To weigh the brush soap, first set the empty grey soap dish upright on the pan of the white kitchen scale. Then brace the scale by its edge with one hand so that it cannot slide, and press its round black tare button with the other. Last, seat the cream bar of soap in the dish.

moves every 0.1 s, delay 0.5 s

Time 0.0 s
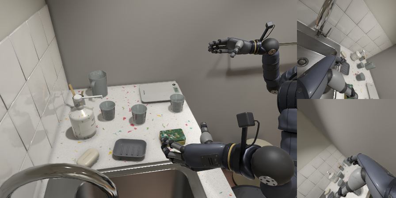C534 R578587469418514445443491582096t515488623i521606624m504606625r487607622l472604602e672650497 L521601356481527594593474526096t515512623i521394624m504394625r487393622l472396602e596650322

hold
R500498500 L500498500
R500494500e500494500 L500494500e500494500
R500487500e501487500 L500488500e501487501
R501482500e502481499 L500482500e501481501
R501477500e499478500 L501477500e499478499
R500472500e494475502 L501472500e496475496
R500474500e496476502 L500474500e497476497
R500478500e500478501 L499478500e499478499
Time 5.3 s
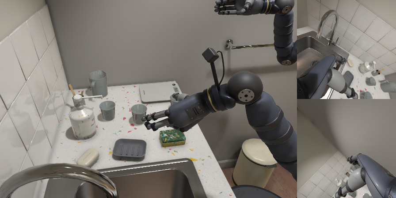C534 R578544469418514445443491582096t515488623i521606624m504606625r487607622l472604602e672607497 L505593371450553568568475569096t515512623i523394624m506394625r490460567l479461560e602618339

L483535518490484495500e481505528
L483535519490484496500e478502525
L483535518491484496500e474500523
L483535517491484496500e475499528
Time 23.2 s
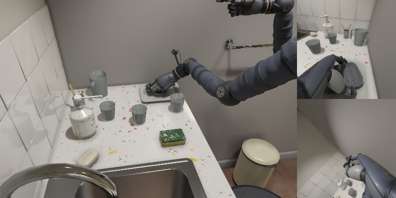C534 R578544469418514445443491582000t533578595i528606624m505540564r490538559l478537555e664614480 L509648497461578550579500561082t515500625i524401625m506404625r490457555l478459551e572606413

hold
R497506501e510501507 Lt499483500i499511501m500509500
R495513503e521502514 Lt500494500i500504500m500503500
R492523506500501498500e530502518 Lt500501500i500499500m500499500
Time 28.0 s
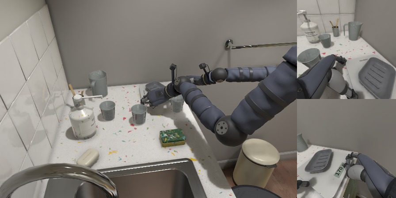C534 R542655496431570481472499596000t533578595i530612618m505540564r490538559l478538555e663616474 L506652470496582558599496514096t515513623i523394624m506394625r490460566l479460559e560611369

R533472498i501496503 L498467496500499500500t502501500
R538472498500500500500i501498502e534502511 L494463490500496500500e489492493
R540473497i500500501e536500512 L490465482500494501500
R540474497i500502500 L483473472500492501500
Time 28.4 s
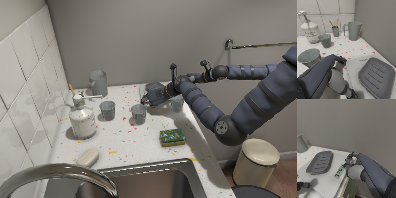C534 R545649496432570480473500596000t533578595i527612618m505540564r490538559l478538555e667616477 L506651470496582557599496514096t513512623i524394624m506394625r490460566l479460559e559611369

R538476498 L479482464500489500500
R533479498 L476491459500487500500
R527483498 L474497457500487501500e499495477
R520487499 L473500456500487502500e499494476
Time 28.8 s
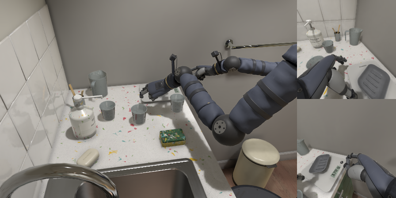C534 R559637495432571481473500596000t533578595i529608622m505540564r490538559l478538555e681617481 L504637467493582557598496518096t515512623i524395624m506394625r490460566l479460559e555608366

R513491500 L472500455500486501500e500494478
R506496500 L472501455500486501500e501494480
L473501455500487501500e501494482
L473501456500487501500e501495483
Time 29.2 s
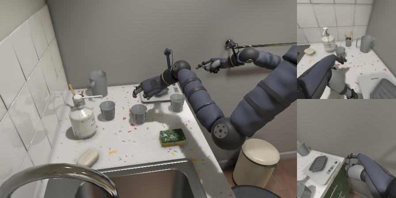C534 R574627494432571481473500596000t533578595i529610621m505540564r490538559l478538555e693616483 L494630452483582555594497533096t515512623i524395624m506394625r490460566l479460559e554606358

L473500456500486501500e500494486
L473500456500486501500e500494487
L473500456500486501500e499494489
L473501456500486501500e499494490
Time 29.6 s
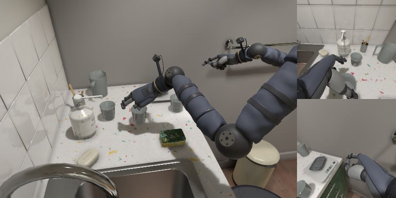C534 R579624494432571481473500596000t533578595i529610621m505540564r490538559l478538555e696616484 L483630435473581552587498549096t515512623i524395624m506394625r490460566l479460559e554604351

L473500456500487502500e498494492
L473500456500487501500e497495494
L474501457500487501500e496495496
L475504459500488501500e496495498
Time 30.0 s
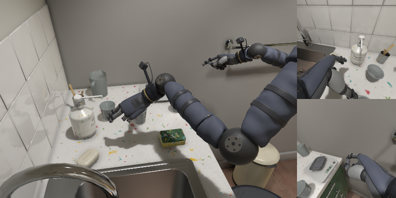C534 R579624494432571480473500596000t533578595i529610621m505540564r490538559l478538555e696615484 L471630416462580546576499565096t515512623i524395624m506394625r490460566l479460559e554601344

L477509463500490501500e496496500
L482515472500493501500
L488519481500496501500
L495520491500498500500
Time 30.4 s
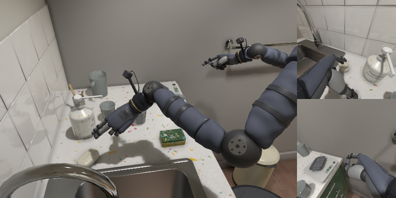C534 R579625494432571480473500596000t533578595i529610621m505540564r490538559l478538555e696616484 L459630397453580538562499579096t515512623i524395624m506394625r490460566l479460559e553599340

L499516497
L500509500
hold
hold
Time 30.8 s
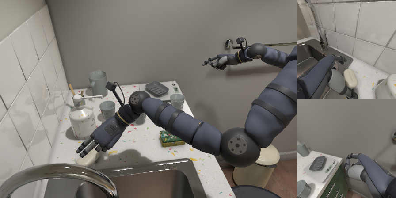C534 R579624494432571480473500596000t533578595i529610621m505540564r490538559l478538555e696616484 L448635380447579531549500587096t515512623i524395624m506394625r490460566l479460559e552598340

hold
hold
hold
hold
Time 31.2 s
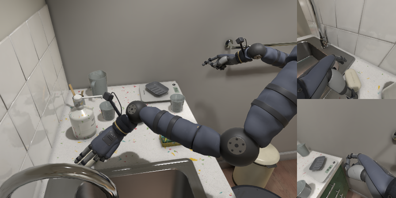C534 R579624494432571480473500596000t533578595i529610621m505540564r490538559l478538555e696616484 L447641379446579530548499588096t515512623i524395624m506394625r490460566l479460559e553599342

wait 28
L498504502
L495509503
L492516505
L490519505
L492519504
L495516503
L498513501
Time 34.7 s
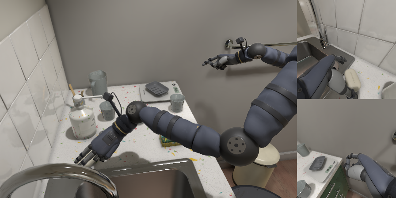C534 R579624494432571480473500596000t533578595i529610621m505540564r490538559l478538555e696616484 L447641379446579530548500588096t515512623i524395624m506394625r490460566l479460559e552599342

L499510501
L499505500
hold
hold
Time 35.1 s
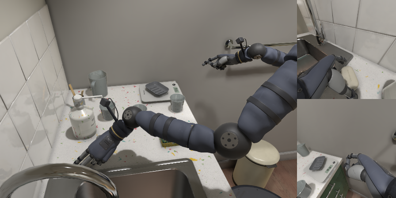C534 R579624494432571480473500596000t533578595i529610621m505540564r490538559l478538555e696616484 L443650381446579530548500588096t515512623i524395624m506394625r490460566l479460559e551601350

L500501500
hold
Lm500499500
L500501500500500500500
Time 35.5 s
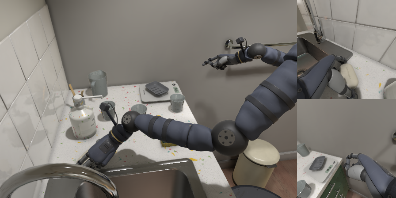C534 R579624494432571480473500596000t533578595i529610621m505540564r490538559l478538555e696616484 L442653381446579530548500588096t515512623i524395624m506394625r490460566l479460559e551601352

hold
hold
hold
Lm499500500
hold
hold
hold
hold
Lm498500500
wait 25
Lm498500501
hold
hold
hold
hold
hold
Lt500492501i500506501m499504499
Lt500490501i500509501m500505499
L500501500t500491501i500508501
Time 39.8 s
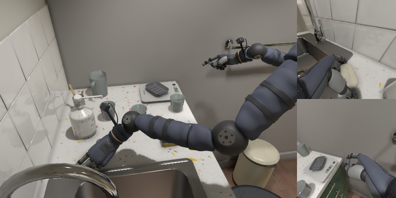C534 R579624494432571480473500596000t533578595i529610621m505540564r490538559l478538555e696616484 L442653381446579529548500588096t515512623i524395624m506394626r490460566l479460559e551601352

Lt500493500i500506500m500506500
Lt500498500i500502500m500506500
Li499500500m500507500
Lm499507501
Lm499506501
Lt500496501i500502501m499502501
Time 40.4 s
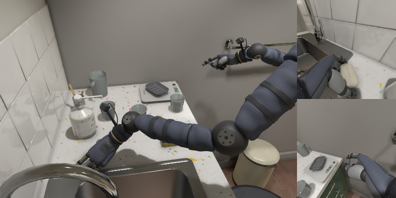C534 R579624494432571480473500596000t533578595i529610621m505540564r490538559l478538555e696616484 L442653381446579529548500588088t515503624i524403625m507397625r490460566l479460559e551601352

Lt500489501i500505501m499504500r500500499
Lt501482501i500508501m499507500r500500497l500500498
Lt501478501i500510501m500510500
L500500500t501480500r500500497l501500497
L500495500i499510501m500511500r500500497
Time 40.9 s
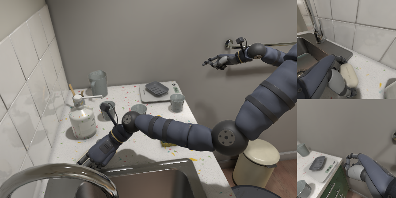C534 R579624494432571480473500596000t533578595i529610621m505540564r490538559l478538555e696616484 L443653381446579530548500588084t515502624i523403625m507403625r490460566l479460559e551601352

L500487500r500500497l501499498e498495492
L499475500r500500497l500500498
L500466500500501500500
L500457499500504500500r500499497l500500498
L500451499500507500500
L500447501500510500500e494479474
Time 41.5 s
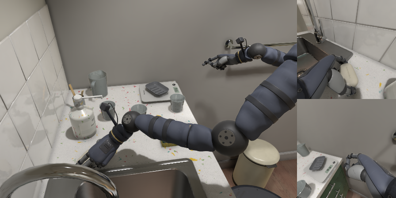C534 R579624494432571480473500596000t533578595i529610621m505540564r490538559l478538555e696616484 L443653381446579530548500588080t515499624i524404626m507403625r490460562l479460556e551601351

L502447503499514500500m500510500r500499498l500499498e494476472
L505449509499517500500e495476474
L510453517500518500500e496477478
L515461526500518500500i499510501r499498499l500499499e496481484
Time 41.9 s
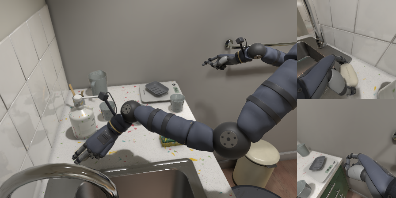C534 R579624494432571480473500596000t533578595i529610621m505540564r490538559l478538555e696616484 L443639381447579531550500586080t515499624i524405626m507404625r490460559l479460554e550598346

L519470533500518500500e496486490
L522481538500519500500
L523488541499519500500
L524495543499519500500
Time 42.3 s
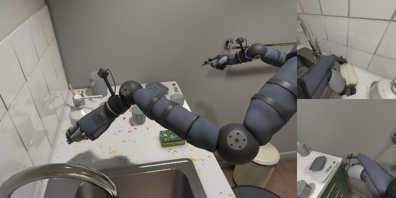C534 R579624494432571480473500596000t533578595i529610621m505540564r490538559l478538555e696615484 L444615384455579541568501573080t515499624i524405626m507404625r490459557l478459551e547586333

L524498544500518500500
L525500544500518500500e496501508
L525500544500519500500e494500509
L524499544500519500500
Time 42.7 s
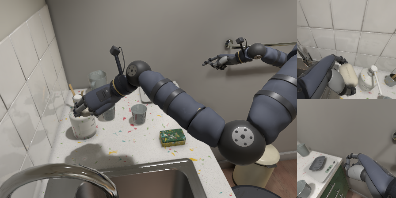C534 R579624494432571480473500596000t533578595i529610621m505540564r490538559l478538555e696616484 L452604397466579550583501555080t515499624i523405626m507404625r490457556l478458550e546583330

L525500544500519499500
L525499544500518499500
L525500544500518500500
L524499544500519500500
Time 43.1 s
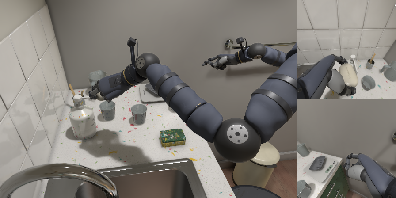C534 R579624494432571480473500596000t533578595i529610621m505540564r490538559l478538555e696616484 L463603416480580556595502531080t515499624i523405626m507404625r490457556l478458550e544583333

L524499544500519500500
L525499544500518500500
L525500544499518500500
L524499545499519500500
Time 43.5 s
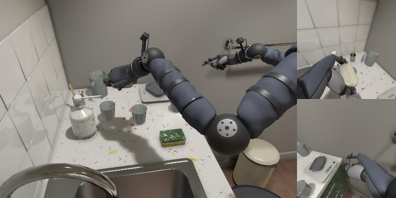C534 R579624494432571480473500596000t533578595i529610621m505540564r490538559l478538555e696616484 L474603434497581559600501504080t515499624i523405626m507404625r490457556l478458550e542585339

L524499545500519500500
L525501545500518500500
L525504544500518500500
L524511543500518500500
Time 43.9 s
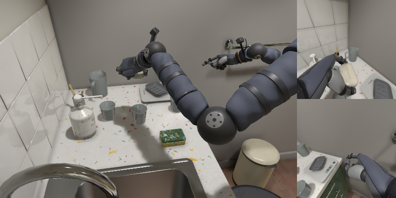C534 R579624494432571481473500596000t533578595i529610621m505540564r490538559l478538555e696616484 L486603453513581557597501477080t515499624i523405626m507404625r490457556l478458550e539587350

L522519540500518500500
L519529534499517500500
L514538527499515500500
L509546518500512500500
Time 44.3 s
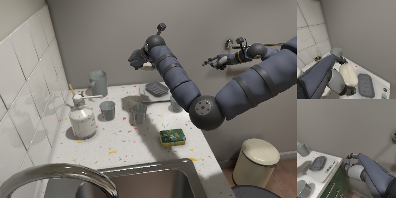C534 R579624494432571481473500596000t533578595i529610621m505540564r490538559l478538555e696616484 L497604472528582551587501451080t515499624i523405626m507404625r490457556l478458550e537589364

L505548510500510500500
L503544504500506500500
L501536501
L500527499500501501500
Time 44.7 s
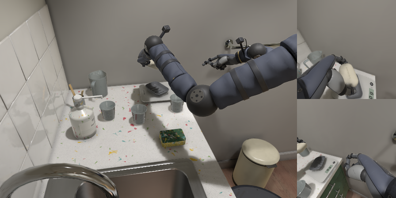C534 R579624494432571480473500596000t533578595i529610621m505540564r490538559l478538555e696616484 L508614490541582540569500428080t515499624i523405626m507404625r490457556l478458550e539590383

L500519499
L500509499
L500503499
Lt499482500
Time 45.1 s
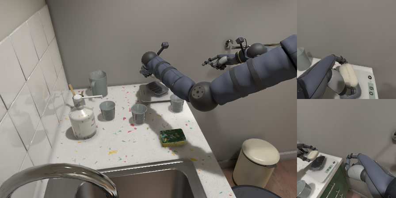C534 R579624494432571480473500596000t533578595i529610621m505540564r490538559l478538555e696616484 L510631494547582534560499420080t515499624i523405626m507404625r490457556l478458550e542593389

hold
hold
L501503500
L502508499
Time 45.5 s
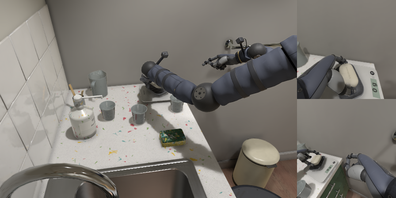C534 R579624494432571480473500596000t533578595i529610621m505540564r490538559l478538555e696616484 L510640494546582534559500419080t515499624i523405626m507404625r490457556l478458550e545595391

L502511499t502482501
L501510499
L501508500
L501508499
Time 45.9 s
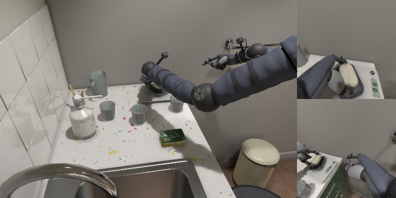C534 R579624494432571480473500596000t533578595i529610621m505540564r490538559l478538555e696616484 L510640494546582534559500419080t514499624i523405626m507404625r490457556l478458550e545595391

hold
L500502500
hold
L500500500
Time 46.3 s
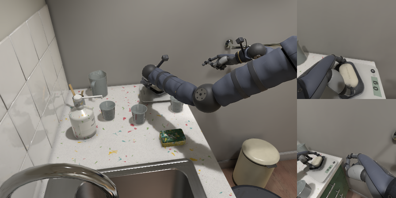C534 R579624494432571480473500596000t533578595i529610621m505540564r490538559l478538555e696616484 L510644493546582534559500419080t514499624i523405626m507404625r490457556l478458550e546596391

Lt500485500i499508501m501507500
Lt500494500i500503500m500503500
L500499499t500501500i500499500m500499500
L501498499t500502500i500498500m500498500
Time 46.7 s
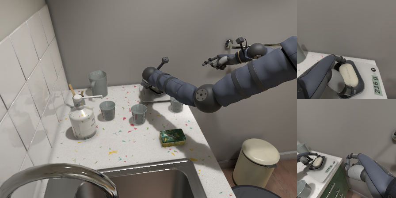C534 R579624494432571480473500596000t533578595i529610621m505540564r490538559l478538555e696616484 L510646493546582534559500419080t515499625i523405626m507404625r490457556l478458550e546597392

L501496499t500503500i500497500m500497500
L501491499i500497500m500497500
L501486499t500502500i500499500e494495493
L502480496t500502500r500501502l500501501
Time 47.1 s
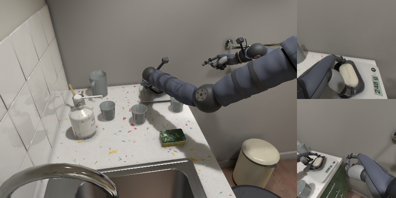C534 R579624494432571480473500596000t533578595i529610621m505540564r490538559l478538555e696616484 L510646493546582534559500419081t515501624i524405625m507404625r490457556l478458550e546597392

L503474492t500502500r500502504l500501503
L507470483i500499500r500501503l501502506
L512469473m499500500r500501506l501501504
L516471465
